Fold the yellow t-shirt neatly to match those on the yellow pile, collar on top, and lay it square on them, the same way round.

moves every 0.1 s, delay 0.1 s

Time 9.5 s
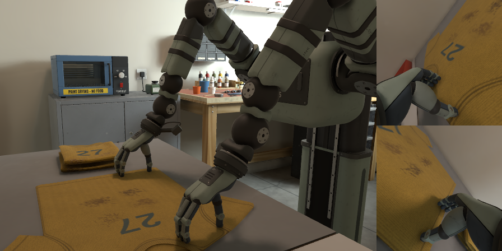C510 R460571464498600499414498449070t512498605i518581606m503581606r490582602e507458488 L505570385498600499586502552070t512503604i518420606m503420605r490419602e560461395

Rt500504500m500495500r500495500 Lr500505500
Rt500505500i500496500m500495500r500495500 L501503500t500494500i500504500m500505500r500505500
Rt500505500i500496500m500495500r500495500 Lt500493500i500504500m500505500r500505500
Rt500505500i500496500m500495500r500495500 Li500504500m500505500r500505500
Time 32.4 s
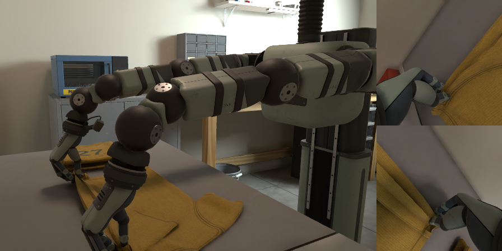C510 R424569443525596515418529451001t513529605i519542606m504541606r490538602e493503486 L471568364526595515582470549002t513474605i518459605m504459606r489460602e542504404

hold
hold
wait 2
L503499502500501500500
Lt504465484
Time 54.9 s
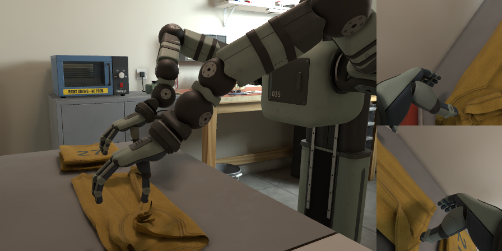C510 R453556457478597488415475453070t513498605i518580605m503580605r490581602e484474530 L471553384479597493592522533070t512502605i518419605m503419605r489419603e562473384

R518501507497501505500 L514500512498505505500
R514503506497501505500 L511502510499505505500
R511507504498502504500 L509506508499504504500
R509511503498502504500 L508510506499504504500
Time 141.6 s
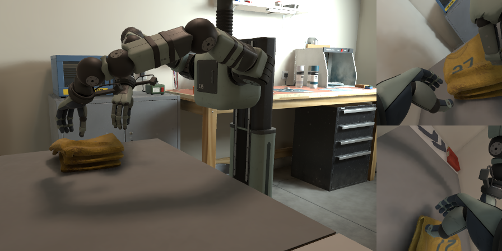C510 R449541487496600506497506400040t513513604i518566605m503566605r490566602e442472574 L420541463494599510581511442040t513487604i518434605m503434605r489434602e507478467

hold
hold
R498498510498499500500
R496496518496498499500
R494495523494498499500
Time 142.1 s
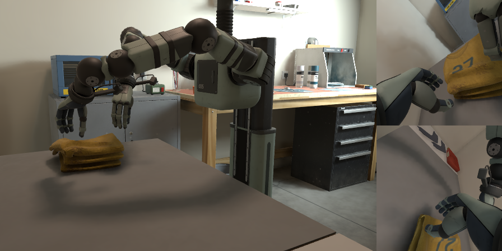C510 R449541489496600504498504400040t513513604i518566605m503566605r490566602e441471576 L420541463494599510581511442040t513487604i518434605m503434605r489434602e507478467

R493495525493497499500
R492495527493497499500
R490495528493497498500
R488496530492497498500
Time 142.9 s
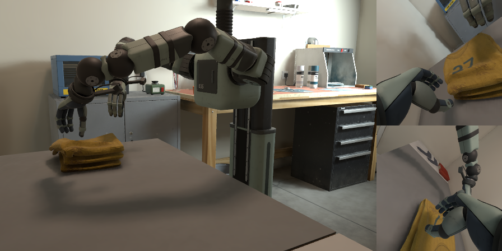C510 R438538513501598480507480402040t513513604i518566605m503566605r490566602e429478612 L420541464494599510581511442040t513487604i518434605m503434605r489434602e507478467

R482500531491495498500
R479501528491495498500 L501499501
R476502527491495498500
R475503524492495498500
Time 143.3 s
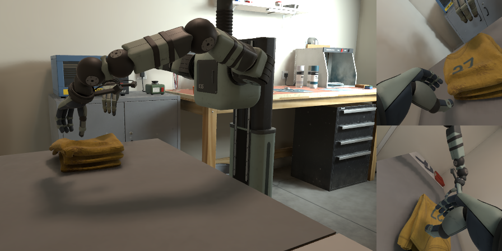C510 R429538526505594467513466407040t513513604i518566605m503566605r490566602e431486631 L420541464494599510581511442040t513487604i518434605m503434605r489434602e507478467

R475504522493496499500
R475505519493496499500
R475505517493496499500
R476505514494496499500
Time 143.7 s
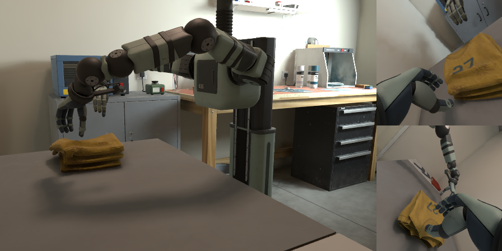C510 R418540535510590457519455412040t513513604i518566605m503566605r490566602e433491640 L420541464494599510581511442040t513487604i518434605m503434605r489434602e506478467

R477505512494497499500
R481505510495497499500
R485504509496498499500
R491502505
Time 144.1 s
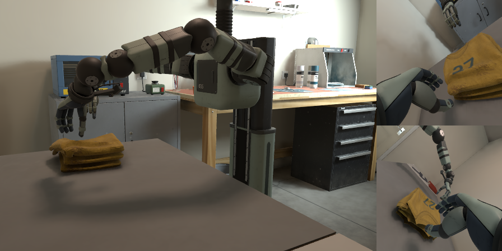C510 R408542540514585450522448418040t513513604i518566605m503566605r490566602e433494641 L420541464494599510581510442040t513487604i518434605m503434605r489434602e506478467

hold
hold
hold
hold
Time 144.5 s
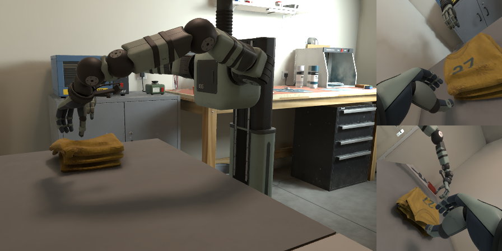C510 R406543541514585449522447418040t513513604i518566605m503566605r490566602e433495640 L420541464494599510581510442040t513487604i518434605m503434605r489434602e506478467

hold
R502499498
hold
hold
hold
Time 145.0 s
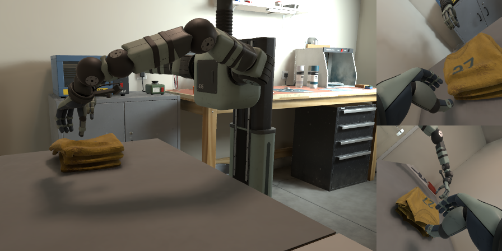C510 R406543540514585449522447418040t513513604i518566605m503566605r490566602e433495640 L420541464494599510581510442040t513487604i518434605m503434605r489434602e506478467

R502499499
R503499498 B501498500
R505499497 B501496500
R506500497 B502494500
R507500496e499506497 B503492500
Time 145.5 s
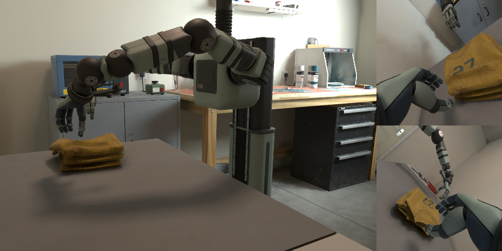C510 R407543540514585449522447418040t513513604i518566605m503566605r490566602e432495640 L419541464494599510581511442040t513487604i518434605m503434605r489434602e506478467

R509499494e499506497 B504490500
R510499493e498501498 B505489500
R512499493 B505488500
R513499492 B505487500
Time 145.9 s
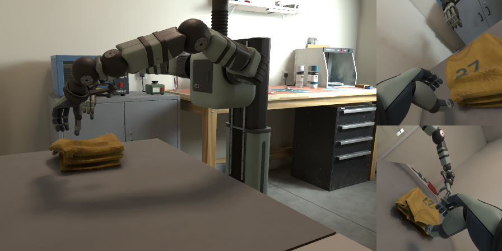C510 R406543540514585449522447418040t513513604i518566605m503566605r490566602e428496643 L415541467494599510581511442040t513487604i518434605m503434605r489434602e502478470

R513499491 B506486500
R513499491 B506486500
R512499491 B506486500
R512499492 B505487500
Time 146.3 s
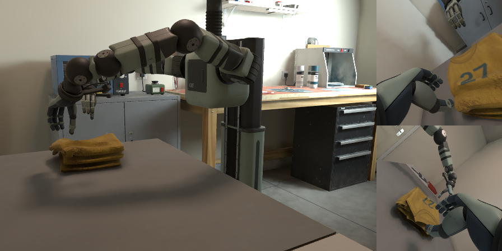C510 R406543540514585449522447418040t513513604i518566605m503566605r490566602e423496646 L409541471494599510581510442040t513487604i518434605m503434605r489434602e497478474

R512499492 B505488500
R512499493 B504489500
R509499494 B504491500
R508499495 B503492500
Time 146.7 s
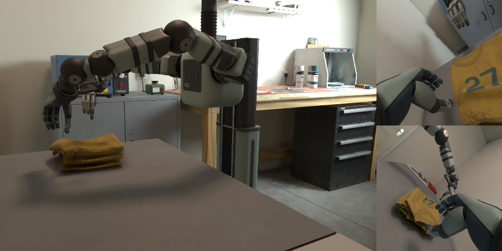C510 R406543540514585449522447418040t513513604i518566605m503566605r490566602e417496648 L405541475494599510581510442040t513487604i518434605m503434605r489434602e492478478

R506499496 B502494500
R504499498
R503499499
hold
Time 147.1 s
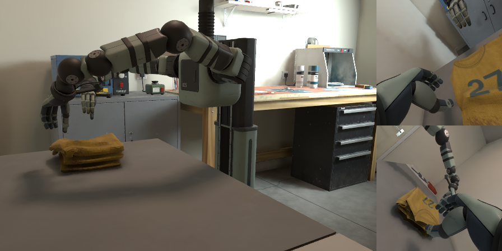C510 R406543541514585449522447418040t513513604i518566605m503566605r490566602e415496649 L403541477495599510581510442040t513487604i518434605m503434605r489434602e490478479

hold
hold
hold
R509499502501504500500 L500499504499495498500t500502500i500498500m500498500r500498500
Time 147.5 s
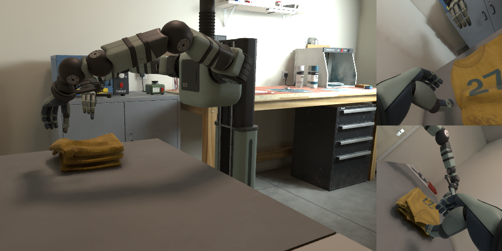C510 R407543540514585449522447418040t513513604i518566605m503566605r490566602e415496649 L404541476494599510581511442040t513487604i518434605m503434605r489434602e490478479

R518499502502508500500 L499499507498491496500t500506500i500494500m500495500r500494500
R521499502503509500500 L499499509497489495500t500509500i500491500m500492500r500491500
R520500502503510500500 L499500509497489495500t500511500i500490500m500490500r500489500
R519501501503510500500 L497500509498489495500t500511500i500489500m500489500r500489500
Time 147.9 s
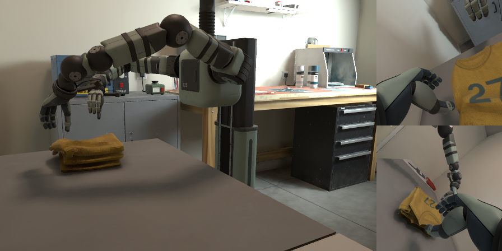C510 R413542541509587451512450414040t513513604i518566605m503566605r490566602e417496652 L403541479499600507589504454054t512494604i518427605m503427605r489427602e490473482

R518501500503509500500 L497501508498489495500t500511500i500492501m500489501r500489500
R518501500503509500500 L497501508498489495500t500511499i500493500m500489500r500490500
R518501500503510500500 L497500508497489495500i500495500m500492500
R517501499502509501500 L497500508497489496500t500504499i500494499r500496500
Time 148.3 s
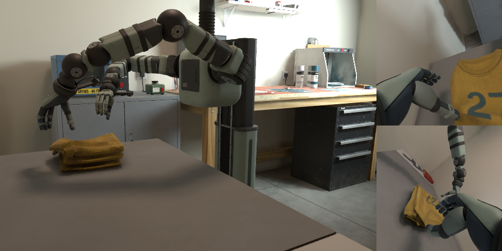C510 R420543541502589454499454411040t513513604i518566605m503566605r490566602e417495654 L401542482506600504595495469080t512508604i518416605m503414605r489413602e487469487

R517502498502509501500 L497501508498489496500
R517503498503510500500 L497501508498489495500
R517502497503510500500 L496501508498489495500
R515502496503509500500 L496501508497489495500
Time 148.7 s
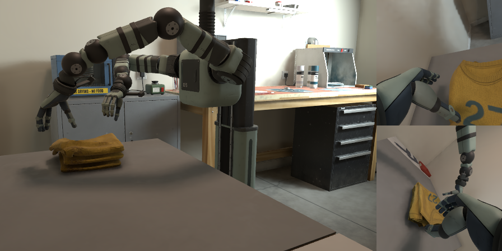C510 R427545541495590458486457411040t513513604i518566605m503566605r490566602e416494651 L399542486513599503598487486080t512510603i518412605m503411605r489410602e484467493

R515503496503509500500 L497502508497489495500
R515503496503509500500 L497502508498489496500
R515503496503509500500e493491469 L497502508498490496500
R515504495504511499500 L496503508499490495500
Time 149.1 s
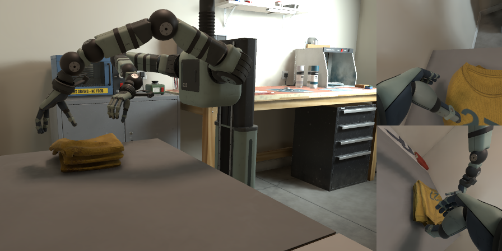C510 R433546539489592463473461412040t513513604i518566605m503566605r490566602e413491641 L397543490520598502598480504080t512510603i518412605m503411605r489410602e480467500

R514505494504512498500 L495504508500489495500
R514506493504512498500 L495504507500489496500
R514507492504512498500 L495505507500490497500
R513508492504512498500 L495506507501490497500
